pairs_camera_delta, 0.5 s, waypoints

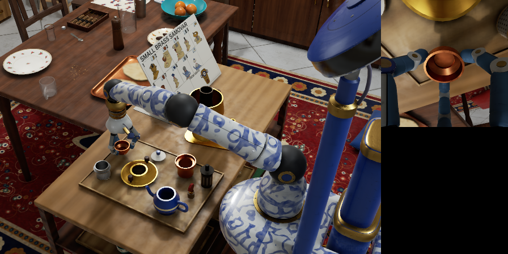R -250 69 1684, -1 75 66, -100 3 -5, 52, tips 0 -34 146, 29 17 146, -29 17 146. Base. Camera 1209, 0 -76 -65

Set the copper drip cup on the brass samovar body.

position x=+77 y=-37 z=-65 rotation rx=+0.2 ry=+3.9 rz=+3.2 grip=-15 thumb thumb_x=+0 thumb_y=+9 thumb_z=-2 index index_x=-13 index_y=-7 index_z=-4 middle middle_x=+13 middle_y=-7 middle_z=-4 | base forward=+0 left=+0 turn_left=+0.0
